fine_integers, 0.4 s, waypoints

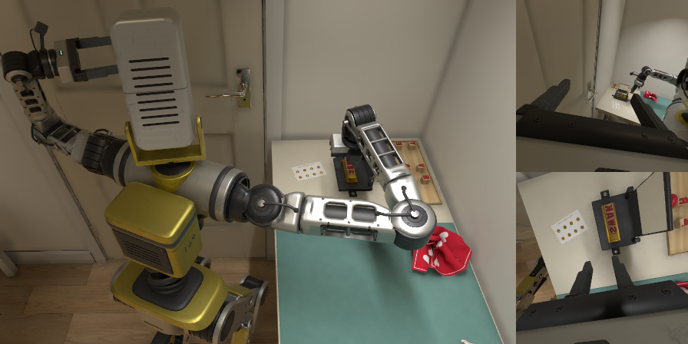R 379 -327 139, 23 10 -97, 41 -91 0, 36. L 215 267 445, 70 -71 -7, -71 -69 -12, 110. Base. Camera -474 -446 974, 63 29 -72, 40 -92 -2
37855,-32723,13893,-30026,-6367,-3824,3589,21469,26730,44460,18140,-8830,17763,11000,0,0,0

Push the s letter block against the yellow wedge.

36588,-32361,14619,-30157,-6387,-3111,3589,21500,26733,44454,18147,-8827,17761,11000,-7,0,0
